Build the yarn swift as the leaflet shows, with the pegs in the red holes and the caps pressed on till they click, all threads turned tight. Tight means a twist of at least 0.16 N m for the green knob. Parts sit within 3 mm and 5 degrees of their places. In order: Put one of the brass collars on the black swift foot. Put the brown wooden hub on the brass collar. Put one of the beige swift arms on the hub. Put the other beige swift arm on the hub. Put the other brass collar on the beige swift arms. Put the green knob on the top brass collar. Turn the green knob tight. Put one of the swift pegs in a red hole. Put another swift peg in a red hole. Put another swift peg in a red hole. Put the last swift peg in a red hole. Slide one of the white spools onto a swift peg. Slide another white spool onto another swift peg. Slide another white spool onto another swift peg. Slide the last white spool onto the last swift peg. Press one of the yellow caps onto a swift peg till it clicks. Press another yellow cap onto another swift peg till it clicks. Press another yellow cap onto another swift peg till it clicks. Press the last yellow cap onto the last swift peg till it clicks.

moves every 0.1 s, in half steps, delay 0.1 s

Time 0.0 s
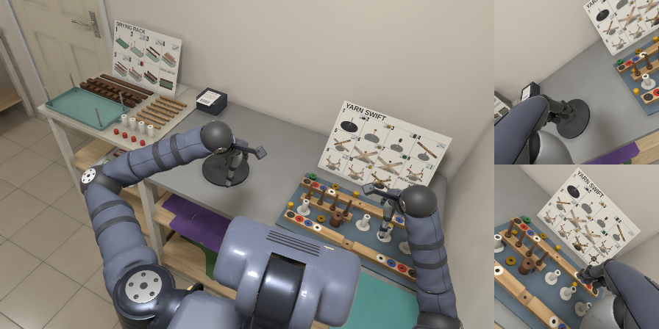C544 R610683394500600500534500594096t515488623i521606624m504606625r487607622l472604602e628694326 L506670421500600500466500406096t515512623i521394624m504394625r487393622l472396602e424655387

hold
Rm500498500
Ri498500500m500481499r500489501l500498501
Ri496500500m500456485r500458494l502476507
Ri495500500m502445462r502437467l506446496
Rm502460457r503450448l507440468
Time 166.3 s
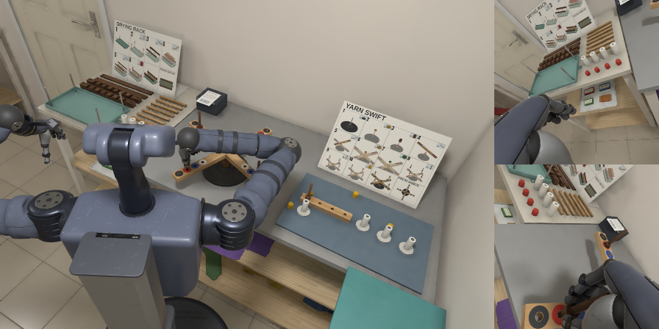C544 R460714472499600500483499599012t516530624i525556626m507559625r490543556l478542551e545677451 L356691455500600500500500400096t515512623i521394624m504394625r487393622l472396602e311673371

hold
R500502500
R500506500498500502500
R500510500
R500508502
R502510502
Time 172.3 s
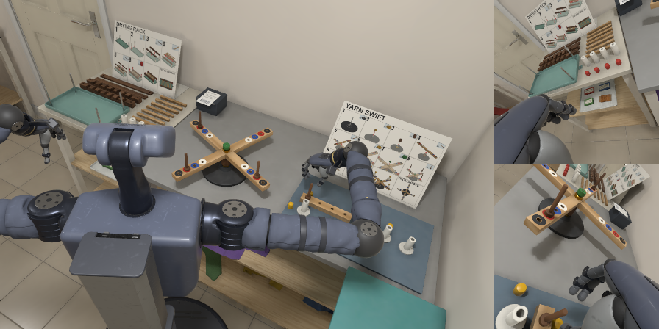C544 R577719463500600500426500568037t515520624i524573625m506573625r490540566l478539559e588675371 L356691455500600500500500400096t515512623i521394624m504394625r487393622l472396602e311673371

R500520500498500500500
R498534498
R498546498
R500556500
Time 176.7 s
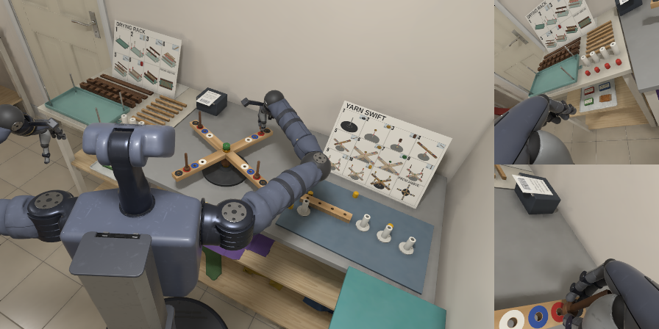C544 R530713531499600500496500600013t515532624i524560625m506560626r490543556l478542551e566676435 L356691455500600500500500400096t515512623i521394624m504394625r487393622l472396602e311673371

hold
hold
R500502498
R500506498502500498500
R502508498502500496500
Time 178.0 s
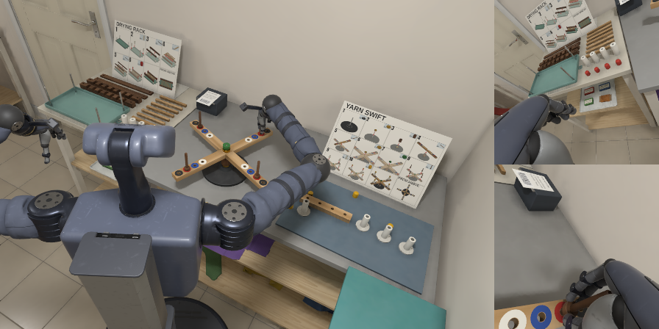C544 R531718532502600502496499600013t515532624i524561625m506559626r490543556l478542551e566678435 L356691455500600500500500400096t515512623i521394624m504394625r487393622l472396602e311673371

R500510500
R502510500
R502510500
R500508500
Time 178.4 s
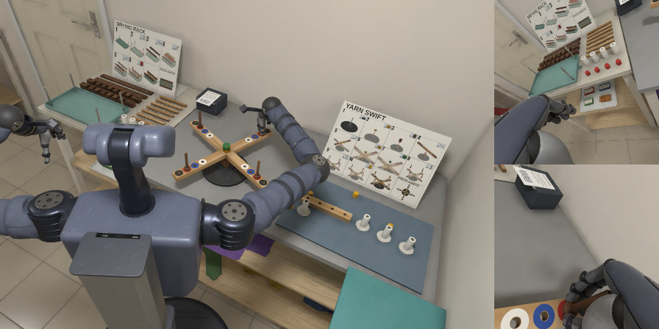C544 R531720532502600501496499600013t515532624i524561625m506559626r490543556l478542551e566679434 L356691455500600500500500400096t515512623i521394624m504394625r487393622l472396602e311673371

hold
R500500500
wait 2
Rt501519494
R500502500t500509498i499495499m500495498
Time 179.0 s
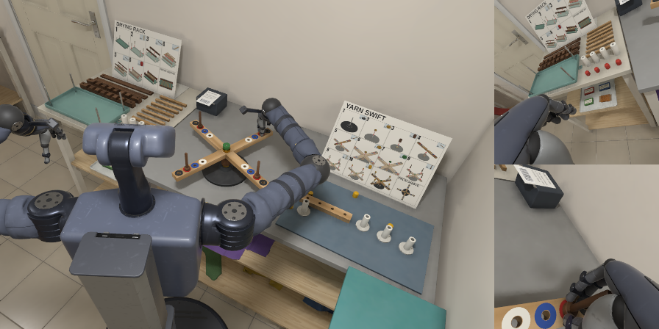C544 R531721532502600501496499600013t515532624i524560625m506559626r490543556l478542551e566679434 L356691455500600500500500400096t515512623i521394624m504394625r487393622l472396602e311673371

Rt500500499i500501500m500501500
Rt500499500i500502500m500502500
Rt500498500i500503500m500503500
Rt500497500i500504500m500503500
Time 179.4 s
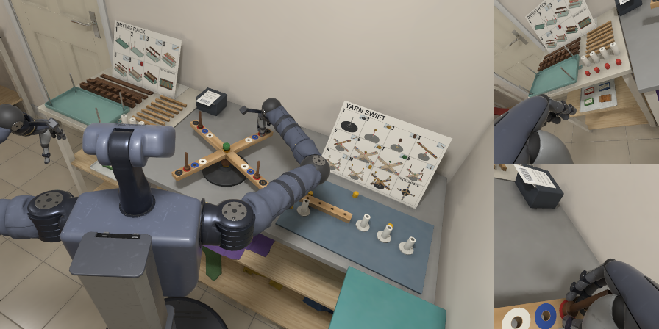C544 R531721532502600502496499600017t515530624i525562626m506562626r490543556l478542551e566679434 L356691455500600500500500400096t515512623i521394624m504394625r487393622l472396602e311673371

Rt500492500i500508500m500509500r500498502l500499502
Rt500489500i500508500m500509500r500499504l500499503
Rt500490500i499505500r500497504l501498506
Rt500493500r500499505l500499504
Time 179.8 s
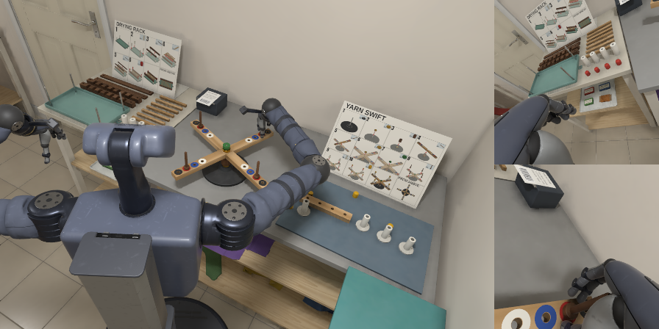C544 R531721532502600502496499600031t515523624i525570626m506569626r490542558l478541552e566679434 L356691455500600500500500400096t515512623i521394624m504394625r487393622l472396602e311673371

Rt499500500r500500504l500500502
Rt500503500r500500504l500500502
R502498500t500504500r500500502
R502488500r500500502
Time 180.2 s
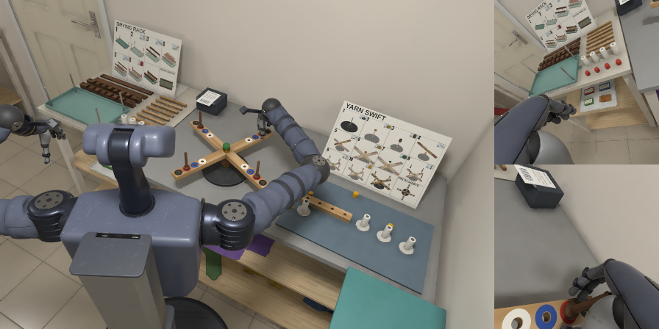C544 R531721532502600502496499600036t515520624i524571626m506572626r490541564l478540557e566679434 L356691455500600500500500400096t515512623i521394624m504394625r487393622l472396602e311673371

R500474500r500500502l501500501
R498452500l501500501
R500432498
R506414492l500500501
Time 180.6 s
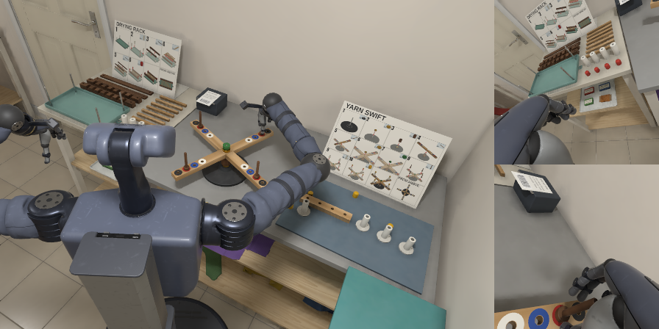C544 R531714532502600502496498600035t515522624i524571626m506572626r490541566l479540559e566677435 L356691455500600500500500400096t515512623i521394624m504394625r487393622l472396602e311673371

R515412485500502500500t500499500i500502500m500501500e504462494
R533436465500508500500
R552468448500516500500
R569496435500520502500m500501499
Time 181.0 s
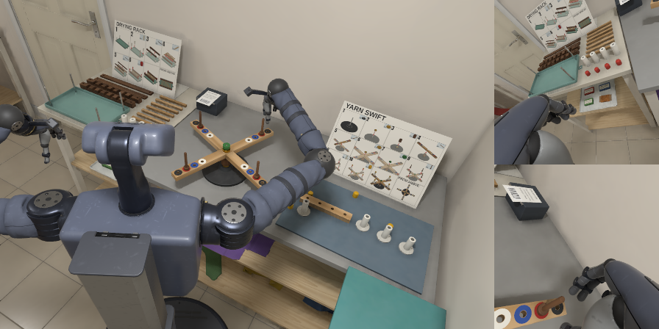C544 R536698526502600502500498600037t515521624i524573626m506573626r490541566l478540559e568671432 L356691455500600500500500400096t515512623i521394624m504394625r487393622l472396602e311672371

R573512427500520502500
R575520423498520500500
R575520425498520500500
R573522425498522502500
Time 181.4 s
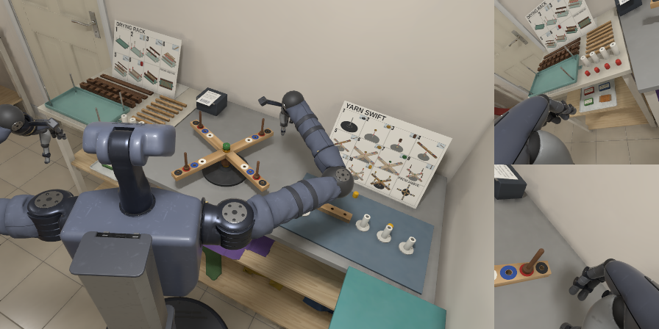C544 R552700511502600502516498599038t515521624i524573626m506573625r490541566l478540559e578673417 L356691455500600500500500400096t515512623i521394624m504394625r487393622l472396602e311672371

R575520425498522502500
R575520425498520500500
R575520425498520500500
R573520425500520500500
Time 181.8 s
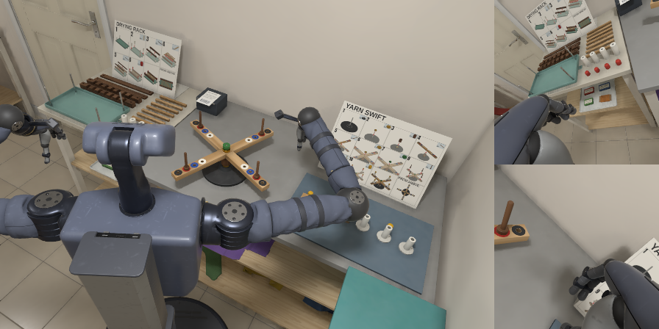C544 R568705494501600501531499595038t515521624i524573626m506574625r490541566l478540559e586675398 L356691455500600500500500400096t515512623i521394624m504394625r487393622l472396602e311672371

R573520425500520500500
R575520425498520500500
R575520425498520502500e503506420
R573520425500520502500e499508422
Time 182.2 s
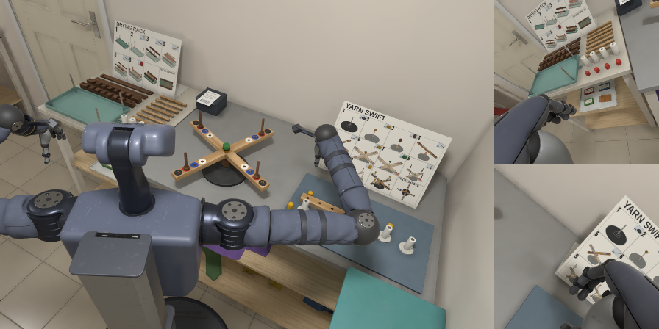C544 R584710478501600501546499589038t515521624i524573626m506574625r490541566l478540559e588675380 L356691455500600500500500400096t515512623i521394624m504394625r487393622l472396602e311672371

R575520425500522500500e495506426
R575520425498522500500e491502428
R575520425498520500500e489502434
R575522425500520500500e486502437
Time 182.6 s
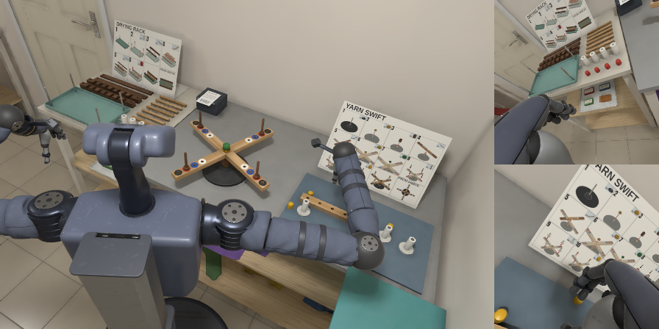C544 R600714461500600500559500581038t515521624i524573626m506574625r490541566l478540559e587677363 L356691455500600500500500400096t515512623i521394624m504394625r487393622l472396602e311673371

R575522425500524500500e486502441
R573526425498526500500e486502449
R569532429500526500500e486502455
R560538438500518500500e487502461
